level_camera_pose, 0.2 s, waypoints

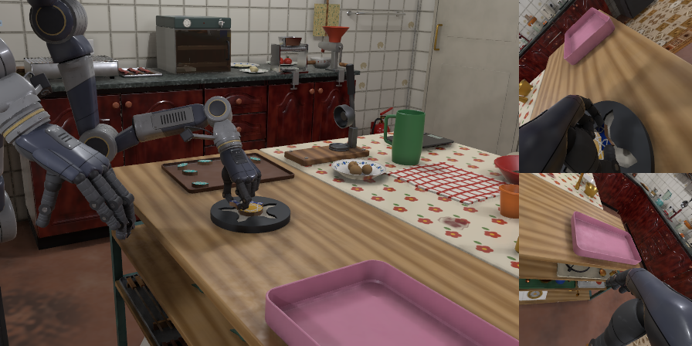R -230 286 645, 0 100 0, 100 0 -8, 96, tips 15 -12 123, 21 106 124, 4 106 125, -13 107 122, -28 104 102. L -44 464 1151, 0 100 1, -55 -1 83, 18, tips 17 -23 107, 17 -69 108, 6 -44 64, -10 -41 57, -22 -41 52. Base. Camera 497, 1 31 95, 100 -2 0
R443572411500600500600500492096t500500500i500500500m500500500r500500500l500500500 L489616538500600501445499583018t500500500i500500500m500500500r500500500l500500500 B500500500

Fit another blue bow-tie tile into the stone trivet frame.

L489618537500600501444499583004t500497499i501504499m500500501
